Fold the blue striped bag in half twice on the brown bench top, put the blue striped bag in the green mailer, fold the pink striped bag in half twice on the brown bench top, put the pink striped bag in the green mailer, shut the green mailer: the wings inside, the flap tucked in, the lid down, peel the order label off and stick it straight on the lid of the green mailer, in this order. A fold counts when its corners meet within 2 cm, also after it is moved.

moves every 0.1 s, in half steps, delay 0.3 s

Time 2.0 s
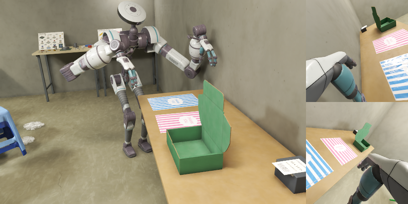C520 R461615653499600500546500411119t521486652i530630654m506630655e347605708 L599603717500600501454499589119t521513652i530370654m506370654e588639807

hold
R500496500 L500496500
R500484500e496478500 L500484500e504482505
R500468500e494458500 L500468500e505466507
R500450500e494442502 L501452502e505450507
R501444502499500498500e496440502 L499444503e504446505
R500440500e496440502 L500440500497500499500e503442503
R500444500e497444503 L500444500e502446504
R499450498e497446503 L500450500e500448504
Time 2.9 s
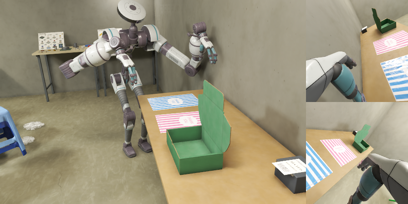C520 R461609653499600500546500411119t521486652i530630654m506630655e347598708 L599597717500600501454499589119t521513652i530370654m506370654e589633807

R500456500498500501500e498448505 L500454500e499450507
R498456501e496448506 L500456500e497450508
R500454500e497446508 L498454501e498450510
R500450500e499442507 L498450501e498446510
R500452500e497444508 L500452500e496446512
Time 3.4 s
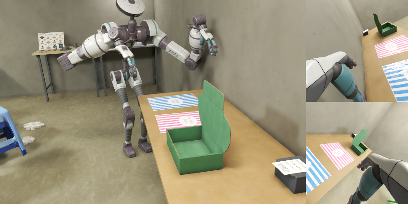C520 R461595653500600499546499411119t521486652i530630654m506630655e346583709 L599583717500600500454501589119t521513652i530370654m506370654e589619808

R500454500e498444510 L500456500e495446513
R500458500e496444512 L500458500e493448516
R500458500e496442512 L500458500e492446516
R500468500e495444515 L500466500e489450522
R500484500502500499500e496452517 L500484500e489460526
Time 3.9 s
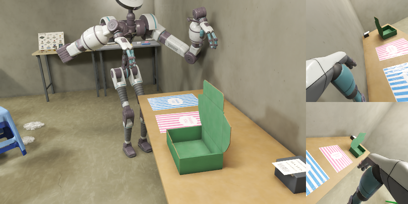C520 R461583653500600499546499411119t521486652i530630654m506630655e346569711 L599571717500600499454501589119t521513652i530370654m506370654e588605811

R501502502503500501500e498474512 L502504499503500501500e491480521
R500510500 L501512497
hold
hold
hold
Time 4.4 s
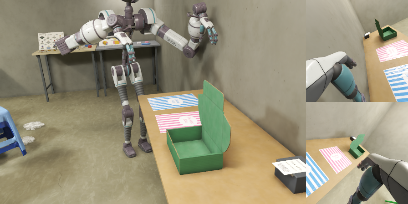C520 R460577653499600500546500411119t521486652i530630654m506630655e345557714 L599565718500600501454499589119t521513652i530370654m506370654e585595816

hold
hold
B500499501
B500498502
B500496503
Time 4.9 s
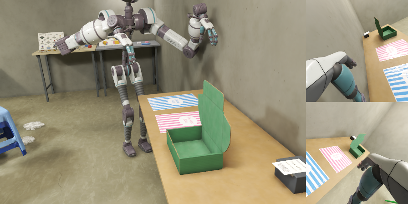C520 R461578653499600500546500411119t521486652i530630654m506630655e345557714 L599565717500600501454499589119t521513652i530370654m506370654e586595816

B500494504
B500492505
B500491506
B501490507
B501488508
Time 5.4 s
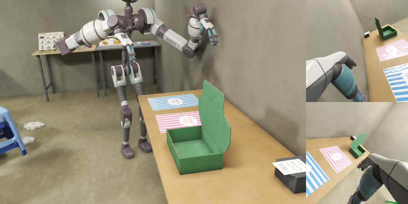C520 R461578652499600500546500411119t521486652i530630654m506630655e345557712 L599565718500600501453499588119t521513652i530370654m506370654e584595816

B501486510
B500485511
B500484512
B501482512
B501480514
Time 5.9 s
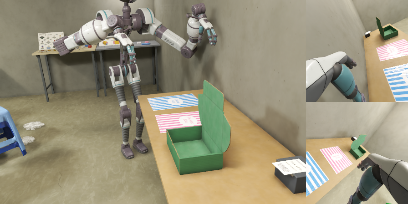C520 R462578650499600500549500413119t521486652i530630654m506630655e344557706 L598565719500600501451499587119t521513652i530370654m506370654e580595817

B501479515
B501478516
B501476516
B501475518
B501473519
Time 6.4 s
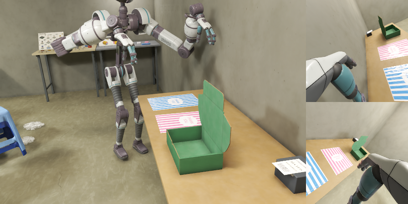C520 R463578646499600500553500415119t521486652i530630654m506630655e342557696 L595565722500600501447499585119t521513652i530370654m506370654e572595819

B502472520
B502471520
B502470521
B501469522
B501467523
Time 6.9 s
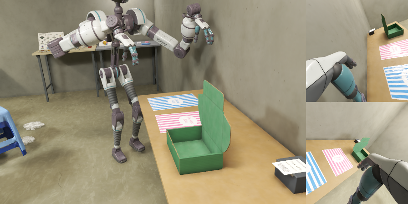C520 R464577642499600500558500418119t521486652i530630654m506630655e341557685 L592565725500600500442499581119t521513652i530370654m506370654e565595820

B501466524
B502465524
B502465525
B502464526
B502463527
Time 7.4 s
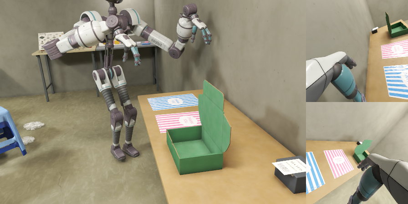C520 R467577635499600500565500424119t521486652i530630654m506630655e341557666 L587565729500600500435499576119t521513652i530370654m506370654e550594822

B502462527
B502461527
B502460528
B503459528
B503458529
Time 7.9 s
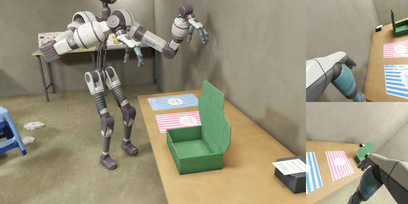C520 R471577628499600500572500430119t521486652i530630654m506630655e342557647 L582565733500600500428499570119t521513652i530370654m506370654e536594822

B503458529
B502458530
B502458530
B502457531
B503456531
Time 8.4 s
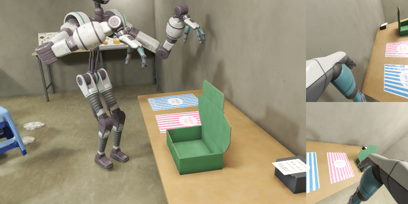C520 R475578621499600500578500437119t521486652i530630654m506630655e345557631 L576565736500600500422499563119t521513652i530370654m506370654e524595820

B503456531
B503456531
B502456531
B502455531
B502455531
